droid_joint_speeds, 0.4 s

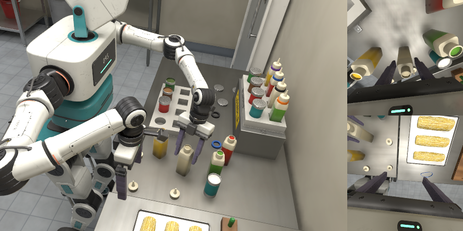R joints 108 76 -89 119 -77 103 -135, 360 -345 1057, 0 0 -100, 0 -100 0, 128. L joints 91 -3 -98 57 -74 74 -51, 505 -105 935, -8 -24 -97, 94 -33 1, 66. Torso joints 388. Base. Camera 526 -849 1780, -9 75 -66, 97 21 11

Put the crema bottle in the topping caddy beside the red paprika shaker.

[0.00, 0.00, 0.00, 0.00, 0.00, 0.00, 0.00, 0.00, -0.01, -0.01, 0.00, -0.02, 0.00, 0.00, -0.02, 0.71, 0.000, 0.000, 0.000, 0.000]
